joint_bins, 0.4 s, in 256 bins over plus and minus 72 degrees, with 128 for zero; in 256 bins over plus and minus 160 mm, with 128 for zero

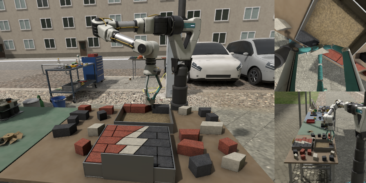R joints 84 97 -112 135 -110 70 -27, 226 -346 109, 0 0 -100, -35 -94 0, 24, tips 0 -14 199, 17 11 199, -18 10 199. Torso joints 473. Base. Camera 1026 -657 404, -92 26 -28, 28 96 -2

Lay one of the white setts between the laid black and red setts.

123 123 124 124 122 121 130 13 128 128 128 128 128 128 129 128 127 128 128 128 128
